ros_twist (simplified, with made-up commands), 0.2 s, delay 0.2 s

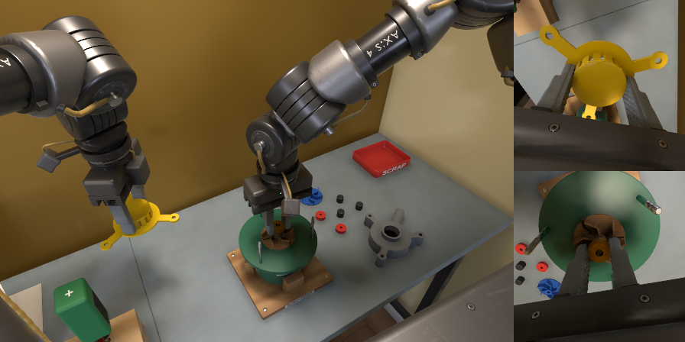R 438 45 949, 0 0 -100, 1 100 0, 24. L 517 282 1020, 0 0 -100, 90 -44 0, 55. Camera 70 231 1432, 71 -29 -65, -41 -91 -4

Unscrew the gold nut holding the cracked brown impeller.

right_twist: {linear: {x: 0.002, y: 0.000, z: 0.000}, angular: {x: 0.00, y: -0.02, z: -2.13}}
right_gripper: {position: 0.039}
left_twist: {linear: {x: 0.000, y: 0.000, z: 0.000}, angular: {x: 0.00, y: 0.00, z: 0.00}}
left_gripper: {position: 0.045}
